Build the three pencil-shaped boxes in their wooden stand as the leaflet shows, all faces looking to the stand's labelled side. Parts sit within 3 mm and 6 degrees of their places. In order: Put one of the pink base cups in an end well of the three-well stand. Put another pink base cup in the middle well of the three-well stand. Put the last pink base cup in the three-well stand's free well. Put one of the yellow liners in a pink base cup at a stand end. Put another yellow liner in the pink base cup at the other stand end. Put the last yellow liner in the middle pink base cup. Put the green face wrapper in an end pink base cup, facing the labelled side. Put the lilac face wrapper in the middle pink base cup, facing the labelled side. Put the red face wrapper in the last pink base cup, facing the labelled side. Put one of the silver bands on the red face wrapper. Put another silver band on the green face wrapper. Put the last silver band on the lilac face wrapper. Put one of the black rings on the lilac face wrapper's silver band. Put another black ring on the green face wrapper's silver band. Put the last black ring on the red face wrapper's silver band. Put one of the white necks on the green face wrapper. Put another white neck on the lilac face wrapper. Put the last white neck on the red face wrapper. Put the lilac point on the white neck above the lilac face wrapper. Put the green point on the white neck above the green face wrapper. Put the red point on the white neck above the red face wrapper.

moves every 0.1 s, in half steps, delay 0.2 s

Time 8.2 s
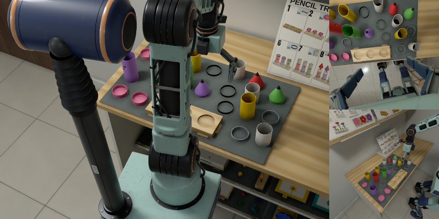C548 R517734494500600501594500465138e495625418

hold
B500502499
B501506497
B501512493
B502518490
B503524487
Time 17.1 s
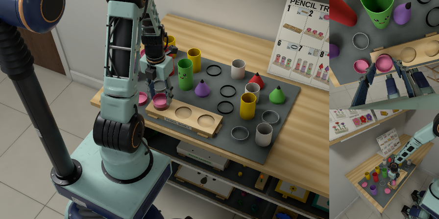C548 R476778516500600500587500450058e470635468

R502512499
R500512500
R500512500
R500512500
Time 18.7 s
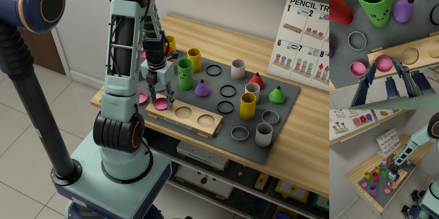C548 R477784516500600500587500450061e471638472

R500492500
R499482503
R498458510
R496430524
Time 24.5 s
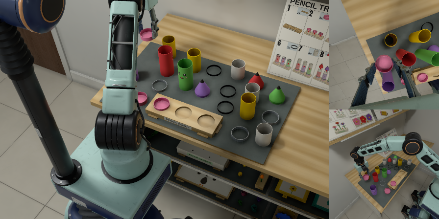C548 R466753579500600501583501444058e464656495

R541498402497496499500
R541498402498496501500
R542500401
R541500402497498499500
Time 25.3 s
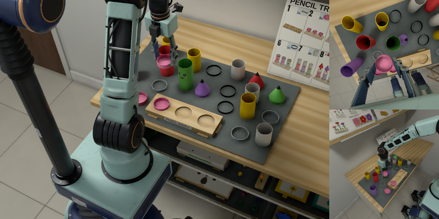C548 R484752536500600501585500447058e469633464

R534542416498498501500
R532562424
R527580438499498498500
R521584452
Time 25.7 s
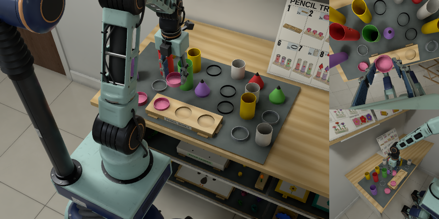C548 R492757516500600501586501449058e470629454

R514572469
R505552484500500500500
R502530495
R500516500
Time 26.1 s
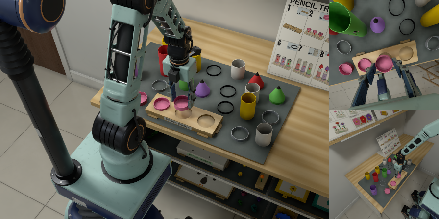C548 R496774505500600500587500450058e475632459

R500508500
R500504500
R500502500
hold
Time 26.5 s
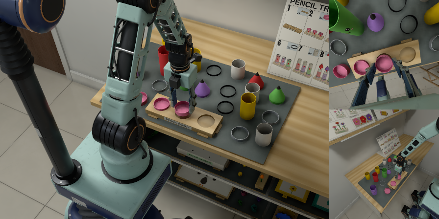C548 R496779505500600500587500450058e477634462

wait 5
R500506500
R501510502
R503512501
R502512499
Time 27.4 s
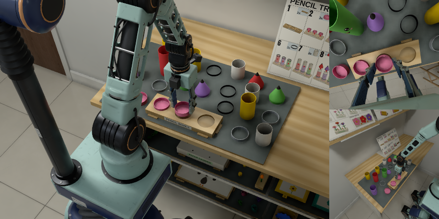C548 R496779505500600500587500450058e478634463

R500512500
R500512500
R500512500
R500510500
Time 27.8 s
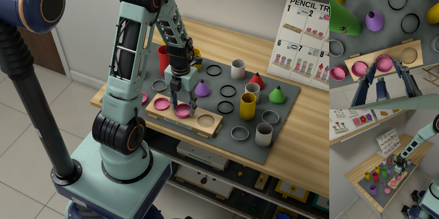C548 R497782505500600500587500450058e479636465

hold
hold
R500502500500500500513
hold
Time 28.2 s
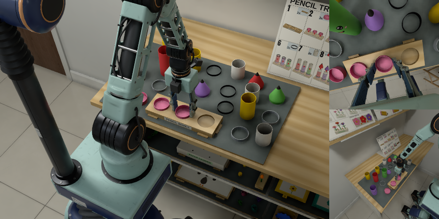C548 R497784505500600500587500450058e480637466

hold
hold
R498496501
R498484501
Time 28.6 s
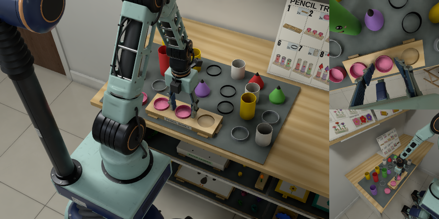C548 R497784505500600500587500450071e480637466

R496472502500502500500
R484464508500510500500
R469464518500522500504
R446476531500536500500
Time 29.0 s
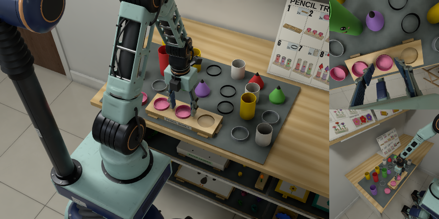C548 R496781505500600500586500450071e478635464

R425492542498550501500
R410498549498558501500
R407500551500560500500
R409500551502562499500
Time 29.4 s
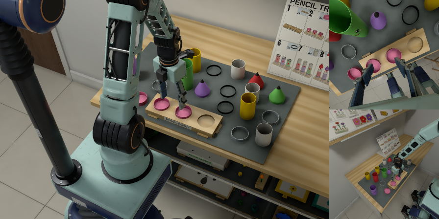C548 R485776511500600500571500429075e470633464

R412502548500560500500
R423500543500552500500
R435500536500544500500
R458504523501528502500
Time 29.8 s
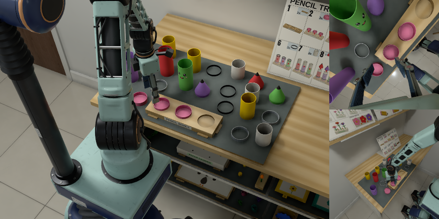C548 R466776522500600500532500405075e458635470

R479510512501514502500
R491512504
R496512502502502499500
R500508500
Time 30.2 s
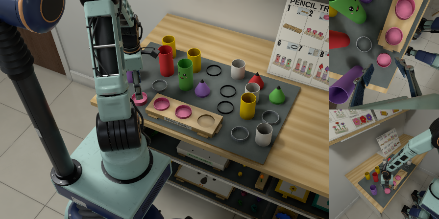C548 R456777528500600499510499400075e452638474

hold
R500502500
hold
hold
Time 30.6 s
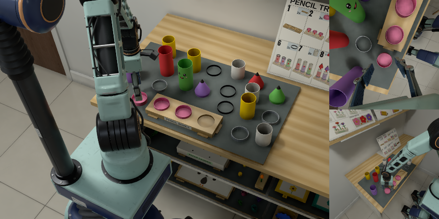C548 R455778528501600500509500400075e451638475

hold
R501508497
R501516497
R502528499
R500536500
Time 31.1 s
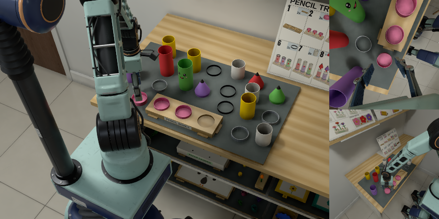C548 R455779528500600500509500400075e451639476

R500534500
R500522500
R500510500
hold
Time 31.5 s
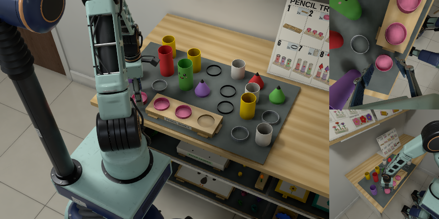C548 R455786528500600500509500400075e451642480

R500500500
R500500500501500502480
hold
R503500501500500500500
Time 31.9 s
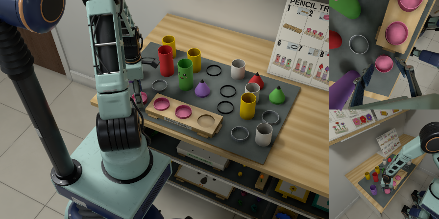C548 R455787528500600500509500400075e451643481

hold
R500500500
hold
hold
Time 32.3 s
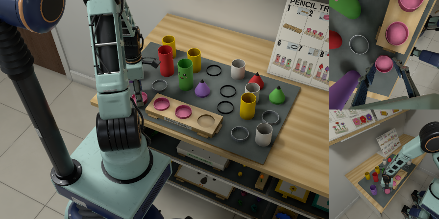C548 R455787528500600500509500400058e452643481

hold
R500488500
R502472499
R509450496500498500500
R520436490
R540444478500494500500
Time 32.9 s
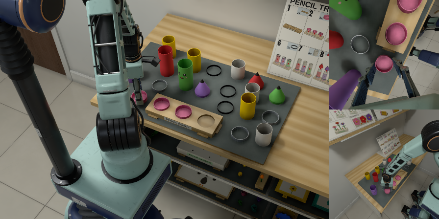C548 R455784528500600500509500400058e452641479

R559468466498490501500
R577488457498486501500
R588496452498486501500
R591500449500486500500
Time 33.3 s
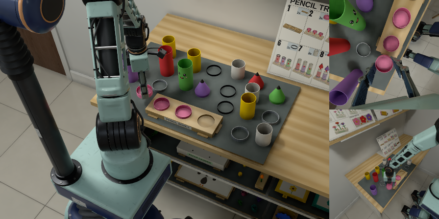C548 R464773523500600501514501401058e456635469

R591500450499484498500
R591502450499484498500
R590502451499486498500
R592500448500486500500
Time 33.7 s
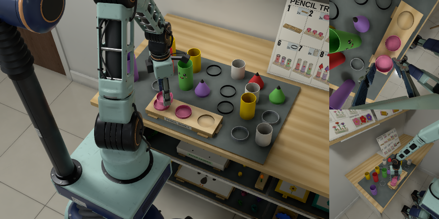C548 R483773512500600501525501403058e465632463

R591498450500486500500
R584500454499486498500
R574502459499486498500
R558502469499490498500
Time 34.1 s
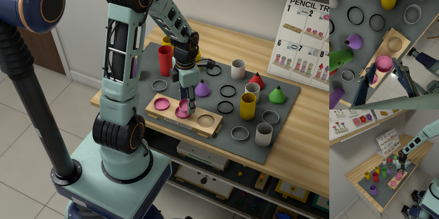C548 R503773501499600501535501406058e474632459

R537506480499494498500
R516516492
R505526497
R502522499
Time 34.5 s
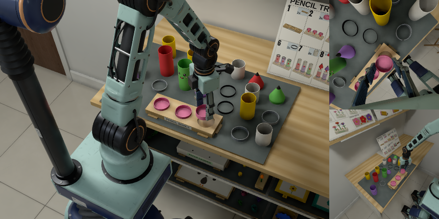C548 R516774494500600501542501409058e479633457

R500514500
R500508500
hold
R500502500
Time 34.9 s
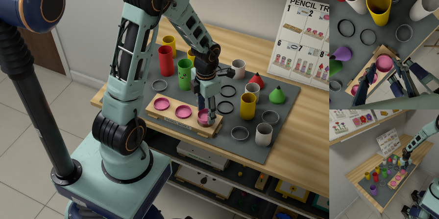C548 R516778493500600500543500410058e482635460

hold
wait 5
R499506498
R499512498
R500512500
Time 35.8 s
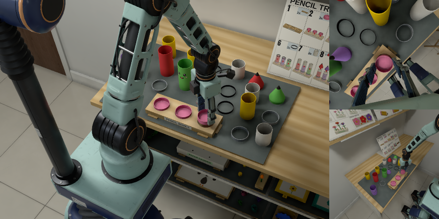C548 R516779494500600500543500410058e482635460

R500512500
R500512500
R500512500
R500512500
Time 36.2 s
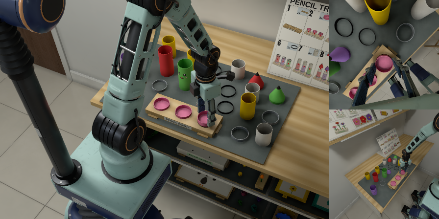C548 R516781493500600500543500410058e484636462

R500510500
R500506500
hold
hold
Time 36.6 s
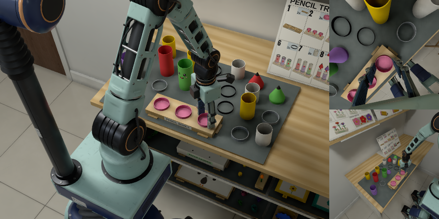C548 R516784493500600500543500410058e485637464

R500502500500500500514
hold
hold
hold
